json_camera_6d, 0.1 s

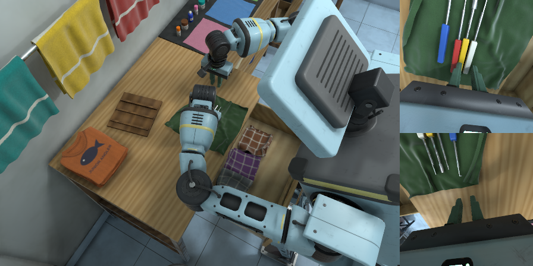R 65 -203 1197, 2 48 88, -88 -41 25, 19. L 18 -20 1130, 2 47 88, 86 44 -25, 22. Base. Camera 1811, -2 -48 -88
{"right": {"position": [0.065, -0.203, 1.197], "rotation": [-0.479, 0.775, -0.412, -0.877, -0.411, 0.248], "gripper": 0.019}, "left": {"position": [0.018, -0.020, 1.130], "rotation": [0.505, -0.765, 0.398, 0.863, 0.438, -0.253], "gripper": 0.022}, "base": [0.000, 0.000, 0.000]}

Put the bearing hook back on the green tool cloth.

{"right": {"position": [0.065, -0.203, 1.198], "rotation": [-0.479, 0.775, -0.412, -0.877, -0.411, 0.248], "gripper": 0.019}, "left": {"position": [0.016, -0.022, 1.129], "rotation": [0.505, -0.765, 0.400, 0.863, 0.438, -0.253], "gripper": 0.022}, "base": [0.000, 0.000, 0.000]}
